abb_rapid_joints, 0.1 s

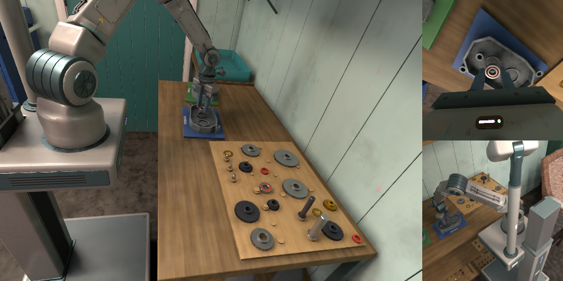R joints -60 47 -32 103 38 41 -29, 473 305 850, 0 0 -100, 59 -81 0, 34. Torso joints 535. Base. Camera 262 -574 1341, 24 77 -59, 97 -19 15
MoveAbsJ [-60.3,47.3,-32.5,103.2,37.6,40.6,-29.3], vmax, fine, tool0;
g_MoveTo 33.8;
Set_torso [534.5];
Set_base [0.0,0.0,0.0];

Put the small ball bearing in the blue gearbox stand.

MoveAbsJ [-59.5,48.8,-31.5,102.4,38.2,39.8,-29.6], vmax, fine, tool0;
g_MoveTo 0.0;
